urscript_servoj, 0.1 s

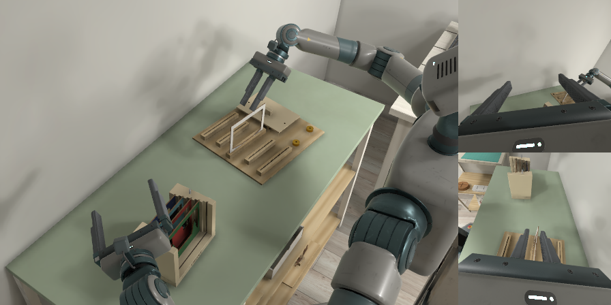R joints 62 51 -53 92 -73 74 -49, 654 -220 212, 10 71 -70, 99 -14 0, 30. L joints -12 68 34 116 -63 41 -10, 569 436 408, 77 -63 -11, -54 -74 41, 128. Torso joints 720. Base. Camera 32 896 1223, 38 -61 -70, -83 -55 4
servoj([1.0830, 0.8937, -0.9215, 1.6117, -1.2721, 1.2880, -0.8633]) # right
rq_move(196) # right
servoj([-0.2151, 1.1922, 0.5932, 2.0330, -1.1029, 0.7142, -0.1674]) # left
rq_move(0) # left
set_torso([0.720])
set_base([0.000, 0.000, 0.0000])

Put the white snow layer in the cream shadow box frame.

servoj([1.0605, 0.9200, -0.9091, 1.5607, -1.2547, 1.2999, -0.9309]) # right
set_base([0.000, 0.000, 0.0001])
